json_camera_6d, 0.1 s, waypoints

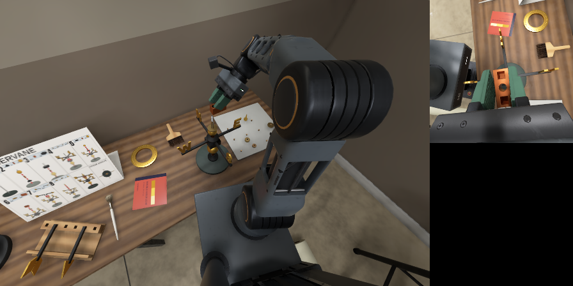R 7 -139 540, -61 68 41, -50 -73 46, 24. Base. Camera 786, 0 -54 -84
{"arm": {"position": [0.007, -0.139, 0.540], "rotation": [-0.613, -0.081, -0.786, -0.498, -0.732, 0.464], "gripper": 0.024}, "base": [0.000, 0.000, 0.000]}

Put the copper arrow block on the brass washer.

{"arm": {"position": [-0.013, -0.124, 0.538], "rotation": [-0.615, -0.087, -0.783, -0.489, -0.737, 0.466], "gripper": 0.001}, "base": [0.000, 0.000, 0.000]}
